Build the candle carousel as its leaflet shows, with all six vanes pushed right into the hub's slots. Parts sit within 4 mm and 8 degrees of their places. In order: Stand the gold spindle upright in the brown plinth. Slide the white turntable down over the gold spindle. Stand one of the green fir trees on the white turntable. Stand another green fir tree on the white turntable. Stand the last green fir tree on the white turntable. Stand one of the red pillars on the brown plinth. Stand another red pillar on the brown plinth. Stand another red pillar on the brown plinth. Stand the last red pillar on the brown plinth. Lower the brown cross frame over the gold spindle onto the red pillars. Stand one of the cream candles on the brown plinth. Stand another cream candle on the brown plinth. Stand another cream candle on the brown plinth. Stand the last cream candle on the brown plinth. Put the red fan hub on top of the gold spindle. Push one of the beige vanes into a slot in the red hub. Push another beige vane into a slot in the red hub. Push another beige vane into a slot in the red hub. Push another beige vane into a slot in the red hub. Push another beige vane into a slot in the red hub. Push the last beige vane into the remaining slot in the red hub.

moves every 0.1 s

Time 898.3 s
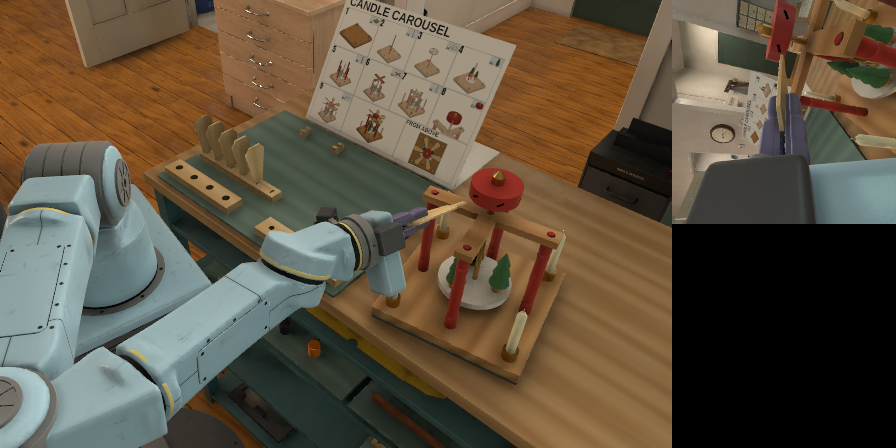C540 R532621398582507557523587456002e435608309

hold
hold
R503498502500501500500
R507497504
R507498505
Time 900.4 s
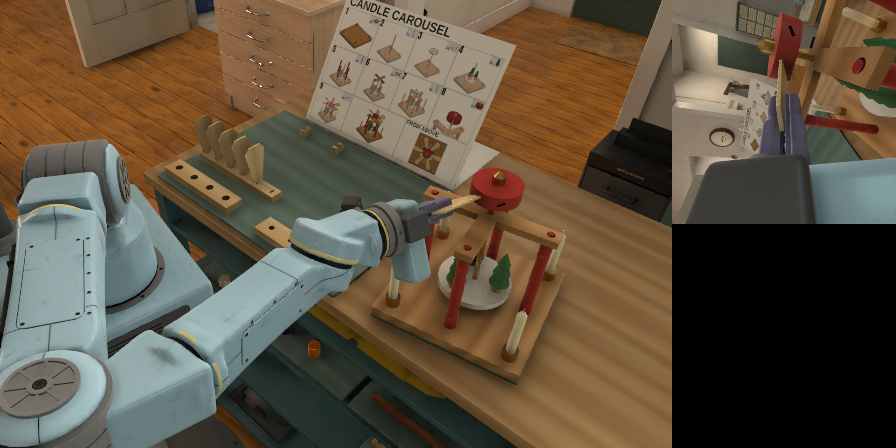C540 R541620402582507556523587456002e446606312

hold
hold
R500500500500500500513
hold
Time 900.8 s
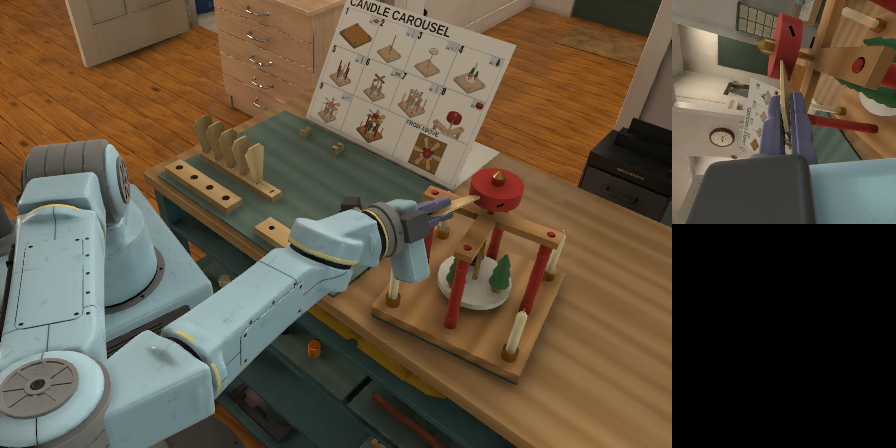C540 R541620402582507556523587456011e446606312

hold
hold
R495499497
R486497491
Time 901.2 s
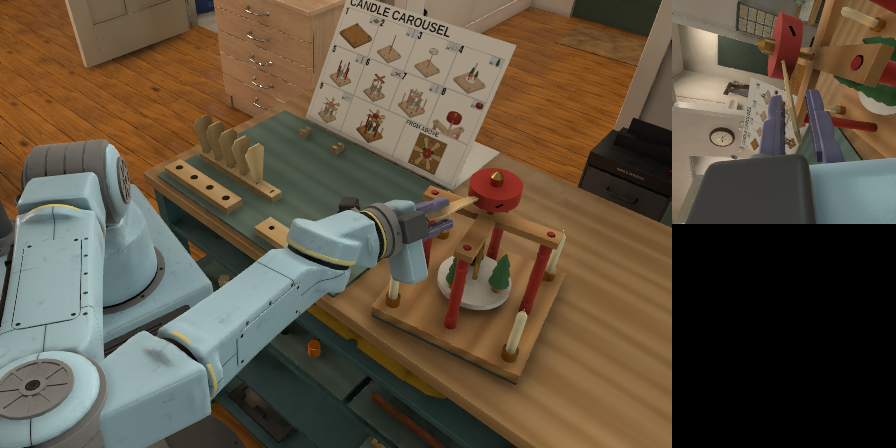C540 R539619401582507556523587456019e445606312

R478495486
R476496485
R478496490498499501500
R484495499495496502500
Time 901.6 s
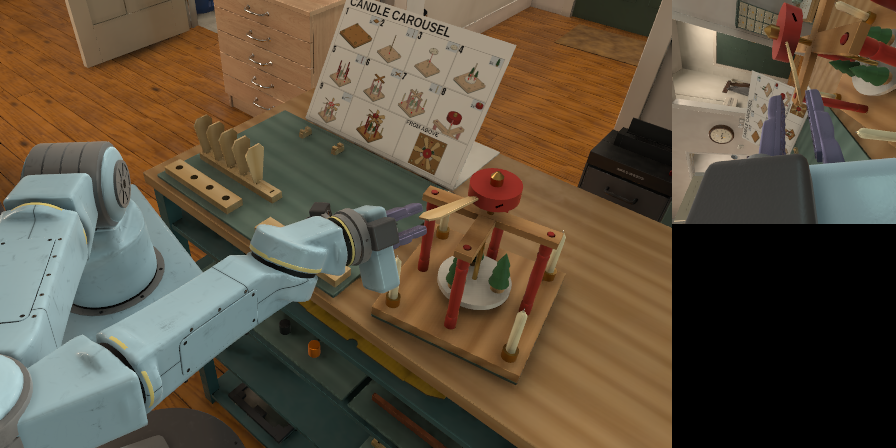C540 R529617396582509557522586454019e432603309

R488495510491494503500
R489495517488492504500
R489496522486491504500
R490499525486490504500
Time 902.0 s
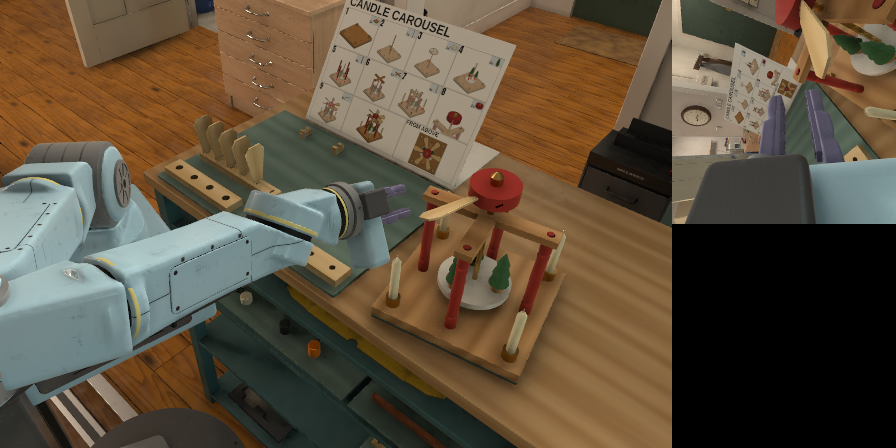C540 R524615404573525563524577441019e432583314

R490502526486490505500
R490503528485490505500
R491505530485490505500
R491508531486491505500
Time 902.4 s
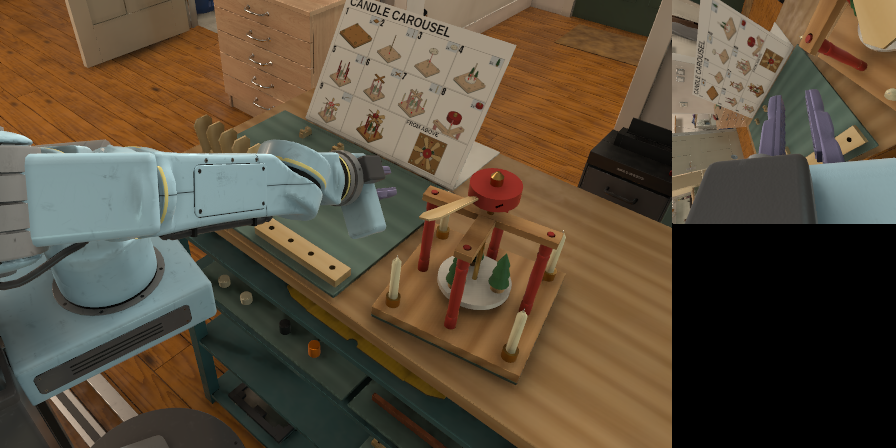C540 R521617415562542566528567431019e439561327

R490511532486491505500
R489513532485490505500
R488514533485490505500
R487515534485490504500
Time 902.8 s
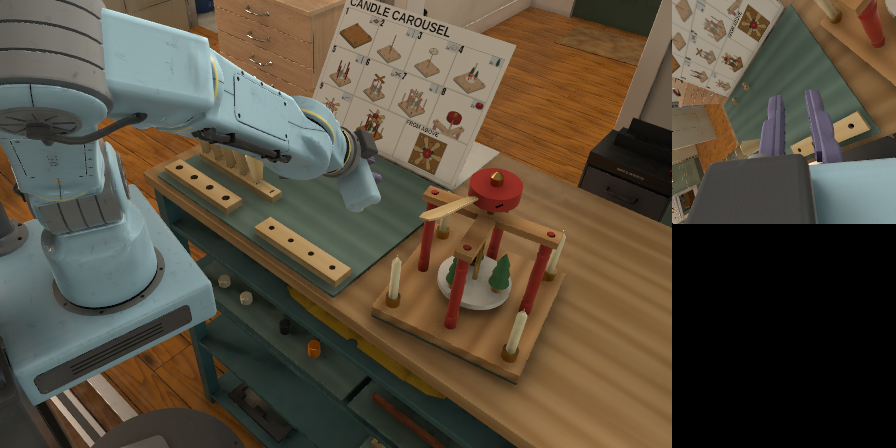C540 R515623432547563562535551421019e449544347

R485516534486490504500
R484516533486491505500
R483515531487492505500
R483513528488492504500
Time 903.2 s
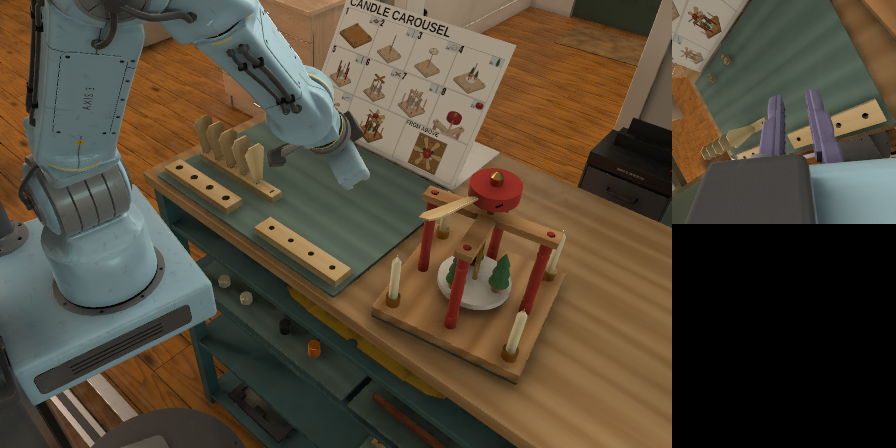C540 R508630446534577553543537418019e456532372

R484513525489493503500
R484512523489494503500
R484510521491494503500
R484509518492494503500
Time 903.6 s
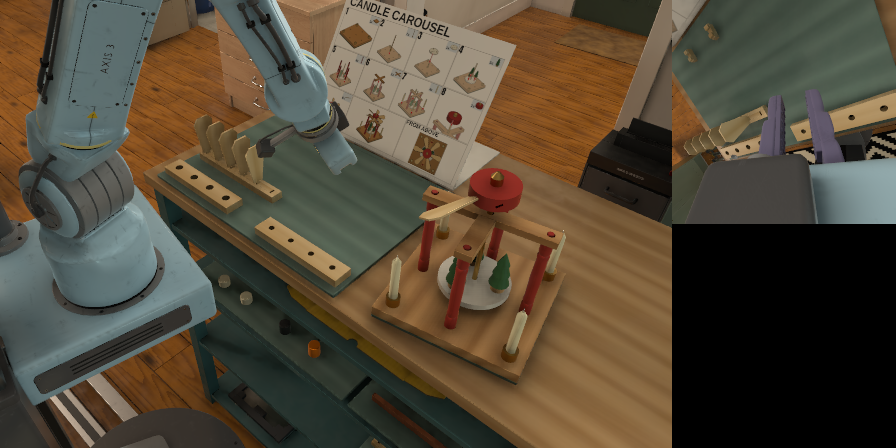C540 R501636456526586544550528418019e458527393

R484509518491495503500
R483508519491495503500
R482507518492494503500
R482507516492494503500e493498531
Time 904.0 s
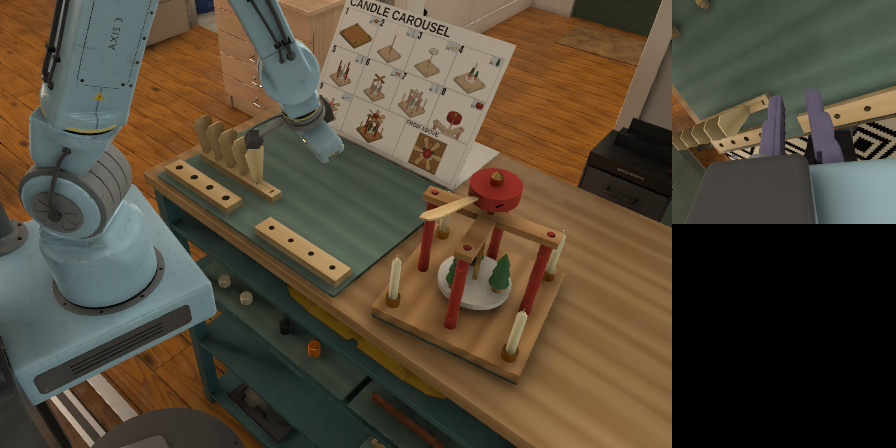C540 R494639464518592535555520419019e455525410

R481507517491494502500e492498531
R478507518491494502500e492499530
R476506518491494503500e492500528
R472507520489493504500e493502528
